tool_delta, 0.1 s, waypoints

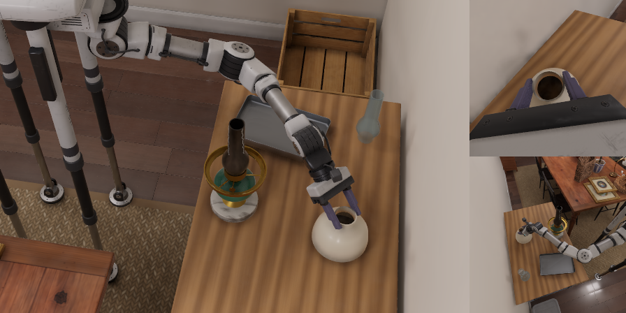R 318 1487 933, 47 64 -61, -79 0 -62, 58. Camera 1595, 2 80 60, 100 -2 0

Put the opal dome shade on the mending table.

R497500503501499500528
